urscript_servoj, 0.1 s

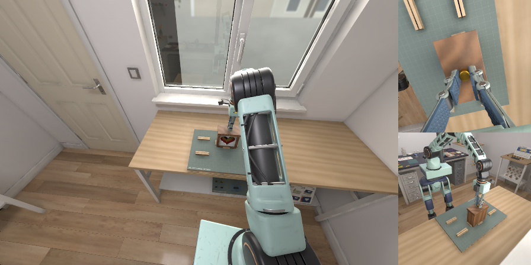R joints -19 51 -21 71 18 61 81, 643 76 186, 1 0 -100, 100 9 1, 20. Torso joints 429. Base. Camera 0 151 767, 69 14 -72, 19 -98 0
servoj([-0.3276, 0.8897, -0.3595, 1.2359, 0.3185, 1.0616, 1.4166])
rq_move(217)
set_torso([0.429])
set_base([0.000, 0.000, 0.0000])

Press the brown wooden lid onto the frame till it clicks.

servoj([-0.3268, 0.8961, -0.3578, 1.2377, 0.3202, 1.0534, 1.4154])
rq_move(255)
